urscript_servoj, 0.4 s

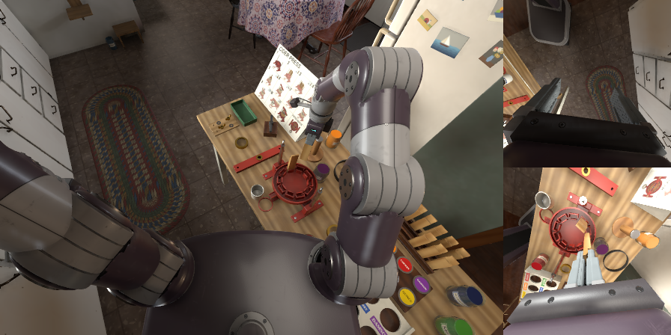R joints 3 38 13 91 0 39 111, 497 -213 308, -1 0 -100, 91 -41 0, 7. L joints 59 9 16 125 0 31 -59, 211 437 371, 0 0 -100, 1 100 0, 94. Torso joints 899. Base. Camera 9 1 958, 50 0 -87, -1 -100 0
servoj([0.0568, 0.6585, 0.2220, 1.5884, -0.0028, 0.6768, 1.9354]) # right
rq_move(237) # right
servoj([1.0231, 0.1486, 0.2719, 2.1830, -0.0076, 0.5355, -1.0263]) # left
rq_move(0) # left
set_torso([0.899])
set_base([0.000, 0.000, 0.0000])

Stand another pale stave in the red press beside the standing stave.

servoj([0.0564, 0.7962, 0.2850, 1.5340, -0.0009, 0.5245, 1.9349]) # right
rq_move(255) # right
set_base([0.000, 0.000, -0.0001])
